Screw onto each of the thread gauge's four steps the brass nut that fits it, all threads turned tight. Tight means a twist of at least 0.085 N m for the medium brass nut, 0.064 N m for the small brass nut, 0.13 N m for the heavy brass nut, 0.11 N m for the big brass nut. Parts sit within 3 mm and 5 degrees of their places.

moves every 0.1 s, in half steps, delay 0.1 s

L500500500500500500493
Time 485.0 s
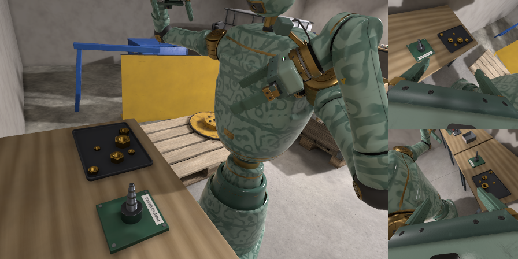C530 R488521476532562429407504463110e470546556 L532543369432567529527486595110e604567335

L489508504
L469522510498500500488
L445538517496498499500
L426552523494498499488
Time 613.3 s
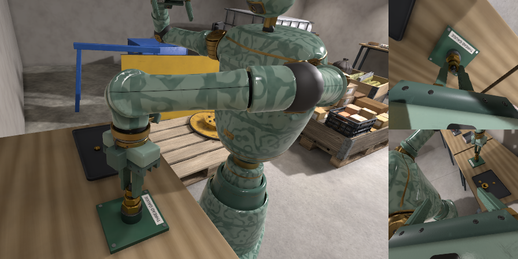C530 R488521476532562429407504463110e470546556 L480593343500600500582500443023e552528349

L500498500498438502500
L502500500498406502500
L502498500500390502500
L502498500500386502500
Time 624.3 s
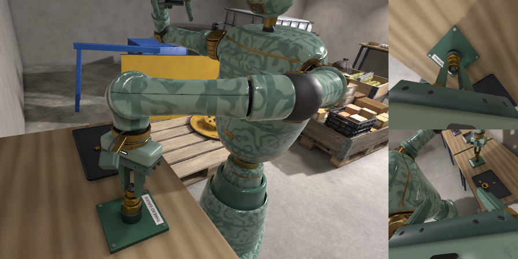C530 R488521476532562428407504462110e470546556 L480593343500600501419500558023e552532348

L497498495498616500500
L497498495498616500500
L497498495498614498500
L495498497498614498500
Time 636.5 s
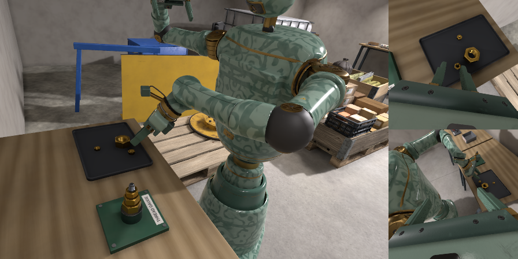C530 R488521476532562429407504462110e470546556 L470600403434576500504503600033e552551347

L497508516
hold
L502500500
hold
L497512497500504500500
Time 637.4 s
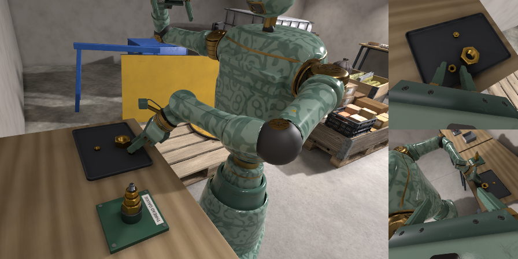C530 R488521475532562429407504463110e470546556 L466610404433574505507500600033e552559349

L498514502
L500502500500500500500
hold
hold
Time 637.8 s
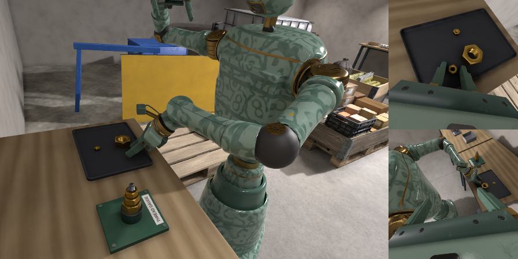C530 R488521476532562429407504463110e470546556 L465612404433574505508500600033e552560349

L500500500500500500467
hold
hold
hold
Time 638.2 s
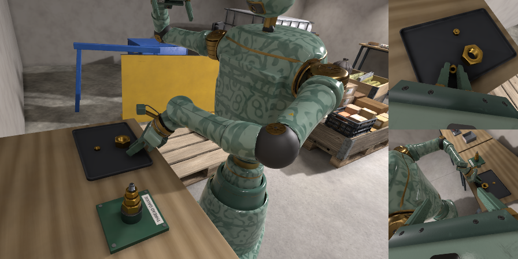C530 R488521476532562429407504463110e470546556 L465612404433574505508500600019e552560349

L500488500
L500464500
L504436493500498500500
L509416479500496500500
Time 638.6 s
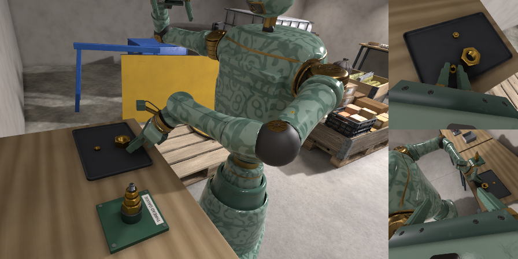C530 R488521476532562429407504463110e470546556 L466605403433574505507500600018e552556348

L517416457500494498500e527440471
L527434432500492498500e547450463
L533450413500490500500e562466460
L536458408500488500500
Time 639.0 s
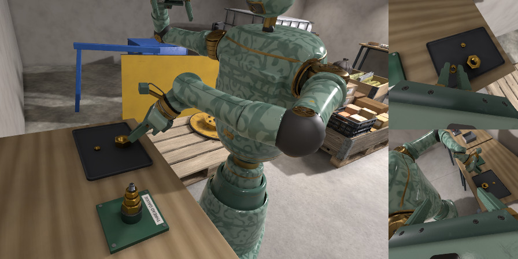C530 R488521476532562428407504462110e470546556 L471591390433574501501500600018e561546341

L538462408500488500500
L537466406500486500500
L537472404500486500500
L539476402500488500500
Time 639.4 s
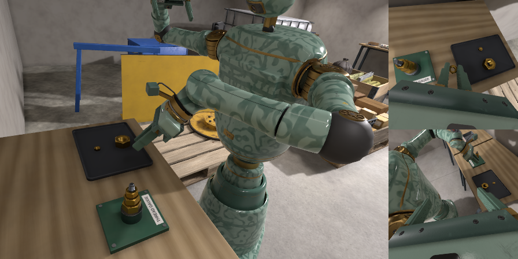C530 R488521476532562428407504462110e470546556 L478583370433574495492500600018e577543334

L539486402500488500500
L540494400500486500500e566494488
L535500413500488500500
L529502433500490500500
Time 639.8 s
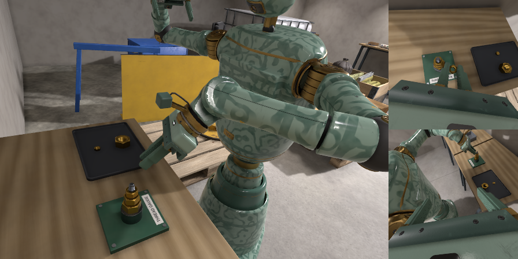C530 R488521475532562428407504462110e470546556 L486582350434574489483499599018e591542331

L519502457
L508500481
hold
hold
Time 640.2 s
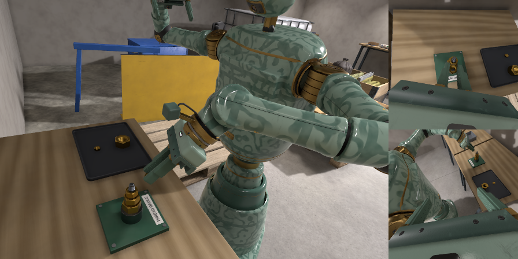C530 R488521476532562429407504463110e470546556 L488582344434574488481500598018e594543331

hold
hold
hold
L500500502
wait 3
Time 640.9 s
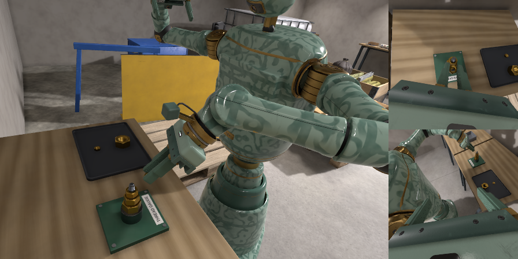C530 R488521476532562429407504463110e470546556 L488582344434574488481500598018e594543331

L474500496498498500500
L449504491
L455514492
L477518495
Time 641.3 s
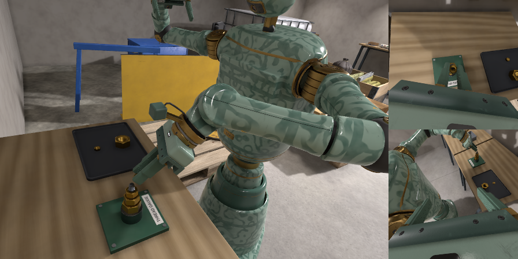C530 R487521476532562429407504463110e470546556 L480584343435574487480500598018e587543332

L495510497
hold
hold
hold
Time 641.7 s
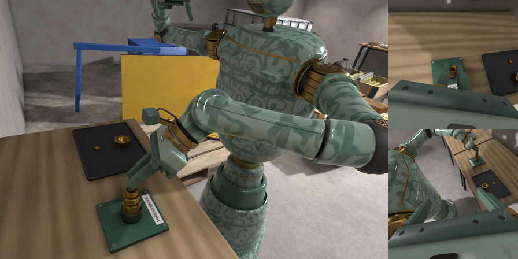C530 R488521476532562429407504463110e470546556 L479585342434574486480500598018e586544332

L502502500
L502506500
L500508500
L500508500
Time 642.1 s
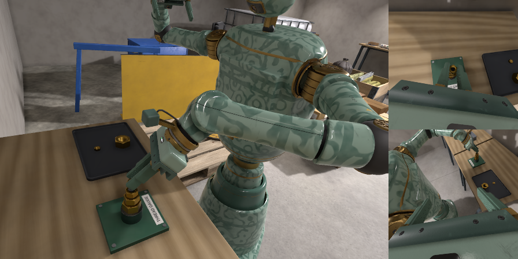C530 R488521476532562429407504463110e470546556 L479586342434574487480500598019e586545332

L500508500
L500512500
L500500500
hold
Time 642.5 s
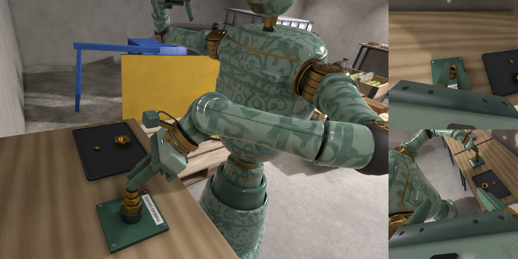C530 R488521476532562428407504463110e470546556 L479586342434574487480500598018e586545332

hold
hold
hold
hold
L500500500500500500512
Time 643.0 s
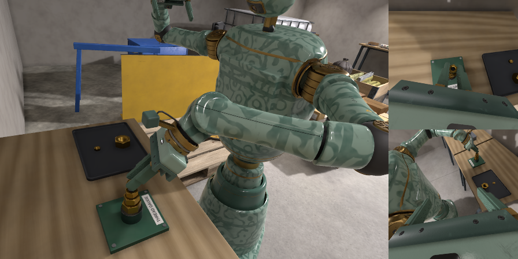C530 R488521476532562429407504463110e470546556 L479586342434574487480500598018e586545332

hold
hold
hold
L502498500498498498500
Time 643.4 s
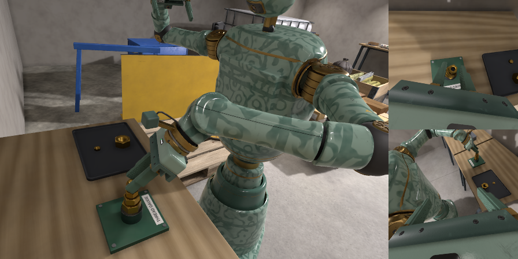C530 R488521476532562429407504463110e470546556 L479587342434574487480500598030e586545332

L500498500504486489500
L498498500511468476500
L498500498520444465500
L500500498525426460500
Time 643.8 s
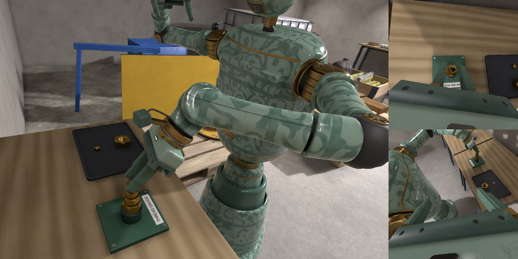C530 R488521475532562429407504463110e470546556 L479587342450584480459497591030e576541334

L502500498528416463500
L504502501531410468500
L506502501533408479500
L503502503532408486500
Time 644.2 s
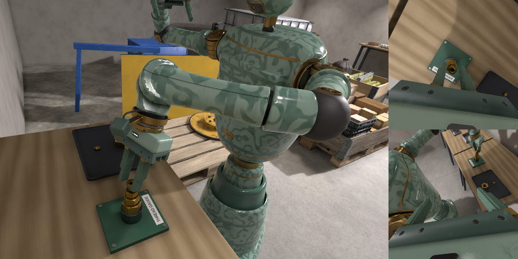C530 R488521476532562429407504463110e470546556 L479588342486597482412496547030e559536343

L503502503530408492500
L502502502528404496500
L502502502519404498500
L502502502513404499500
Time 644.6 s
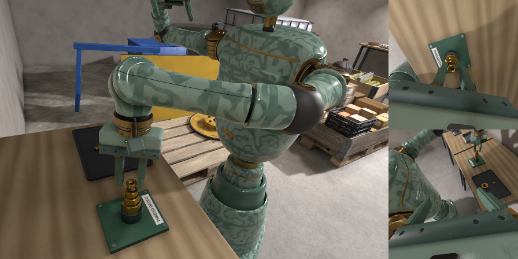C530 R488521475532562429407504463110e470546556 L479588342498600496402498479030e553538347

L502502500508402500500
L500500500504400501500
L500498500500402500500
L502500502500402500500
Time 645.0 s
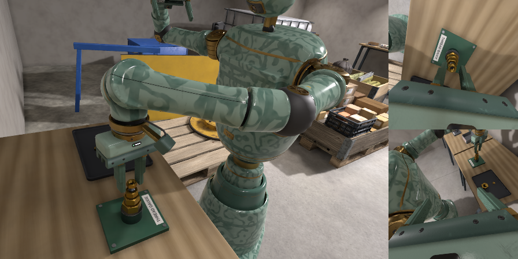C530 R488521475532562429407504463110e470546556 L479588342500600500440500420030e551540348

L502500502500402502500
L502500500498402502500
L502498500500418500500
L500500500500440500500
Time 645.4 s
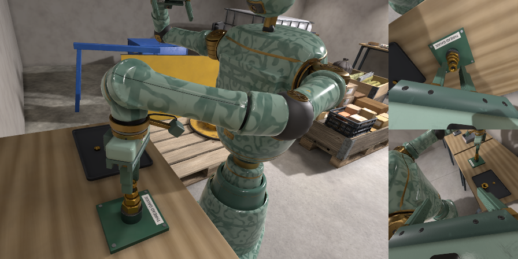C530 R488521475532562429407504463110e470546556 L480588342500600500504500400030e551542348

L500498500500468500500
L500498500500488500500
hold
hold
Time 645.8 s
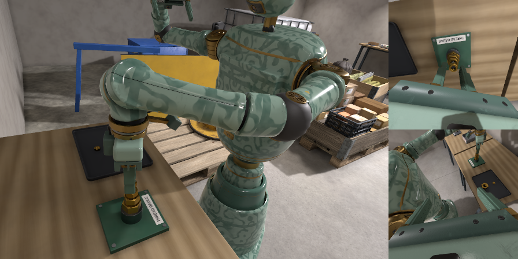C530 R488521476532562429407504463110e470546556 L479588342500600501519501402030e551543348

L502498500500504502482
L504496499500508502500
L504498499500524500500
L504498499500546498500
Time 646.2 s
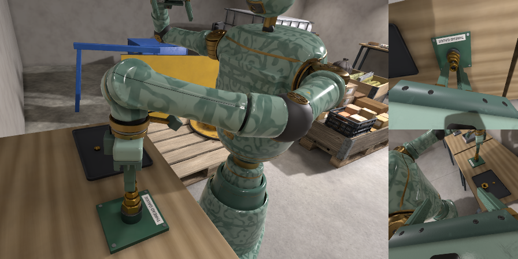C530 R487521476532562429407504463110e470546556 L479588342499600501511501401019e552542347

L504498499500576498492
L504498499500602500500
L505498497500614498500
L503496497500616498500
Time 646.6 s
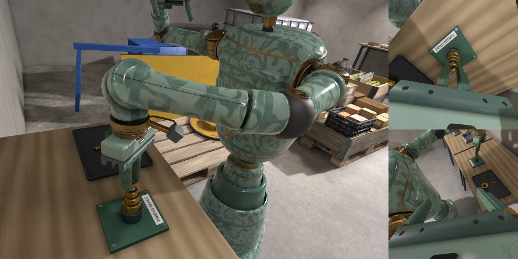C530 R487521476532562428407504463110e470546556 L480588343499600501456500410018e552541347

L503496495500614498500
L503496495498618500500
L502496492498616500500
L502496492498616498500
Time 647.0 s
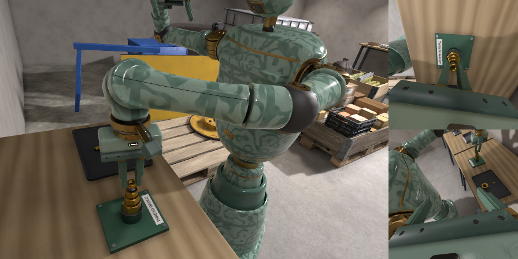C530 R488521476532562428407504462110e470546556 L480588343500600501402500482018e552537347

L500496492498616500500
L500496492498616500500
L498496491498616500500
L498496491498616500500
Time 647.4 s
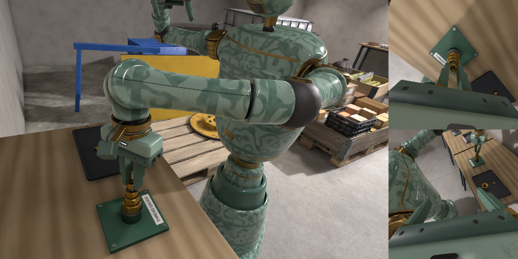C530 R488521476532562428407504462110e470546556 L481589343501600501420500560018e552535348

L496496491498618500500
L496496491498616500500
L495496493498616500500
L493496492500616500500
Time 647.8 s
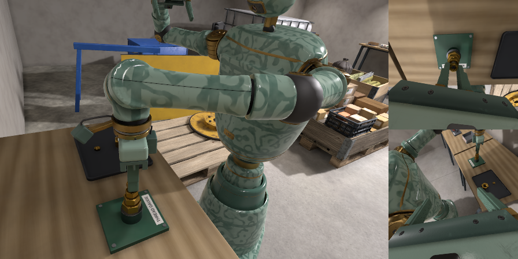C530 R488521476532562428407504462110e470546556 L481589343501600500492500600018e552532348

L493496494500618500500
L493496494500616502500
L495494497500616502500
L495494497500616502500
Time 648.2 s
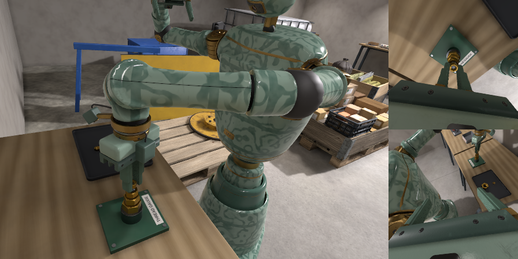C530 R488521476532562429407504462110e470546556 L481589342501600500569500573018e552530348

L494494499500616500500
L496494499500616500500
L496494499502616500500
L498494500500608498500
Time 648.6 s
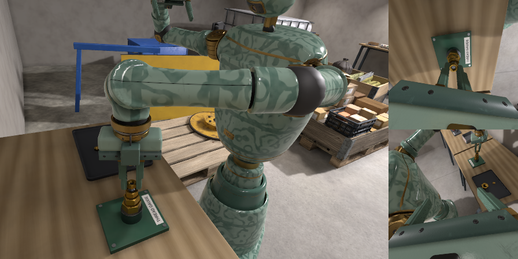C530 R488521475532562429407504463110e470546556 L480589342500600500600500498018e552529348

L498494500500570500500
L498494500500526500500
L500494500500506500500
hold
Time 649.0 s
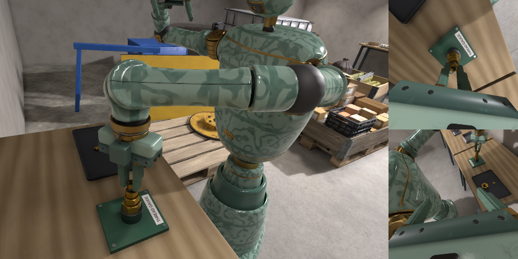C530 R488521476532562429407504463110e470546556 L480589342500600500594500467018e552529349

hold
L500494500500488500512
L500494500500470500500
L500494500500436502500e498506498
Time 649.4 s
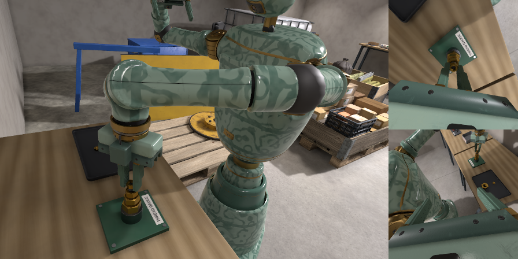C530 R488521475532562429407504463110e470546556 L480589342500600500597500477018e552529349

L500494500500406502500
L500494500500390502500
L500500502500384500500
L500500500500386502500
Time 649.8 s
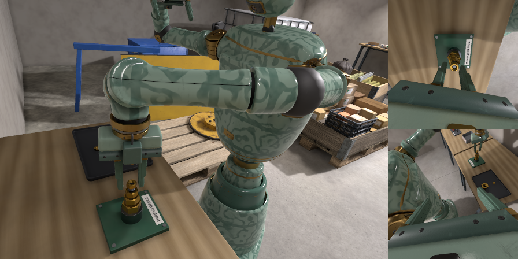C530 R488521476532562429407504463110e470546556 L480588342500600500592500540030e552530348

L502500500500386502500
L504500501500386502500
L502500502500386502500
L500500500500386502500
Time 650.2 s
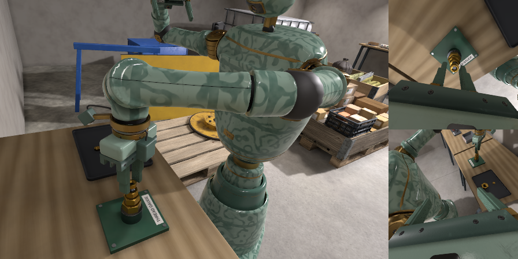C530 R488521475532562429407504463110e470546556 L480588342500600500522500598030e552531348

L500498500500386500500
L502500500500386500500e498516500
L502500502500386502500
L502500500498386502500
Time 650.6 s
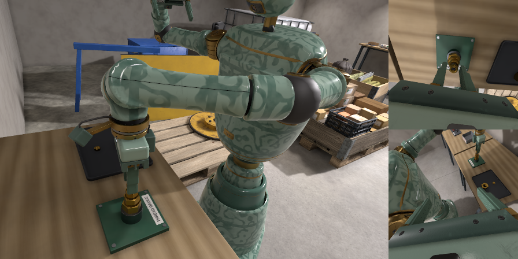C530 R488521476532562429407504463110e470546556 L480588342500600500442500582030e552534348

L502500500498386500500
L500498502500384500500
L500498502500386502500
L502500500500386502500
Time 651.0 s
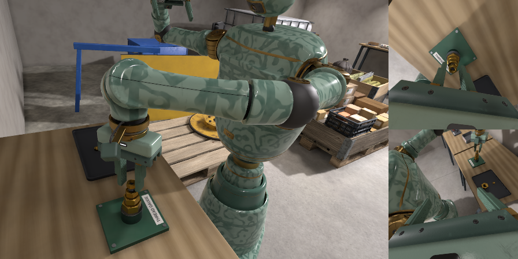C530 R488521476532562429407504463110e470546556 L480588342500600500401500512030e552536348

L502500500500386502500
L500498500498384502500
L502500502498386500500
L502500502500388500500
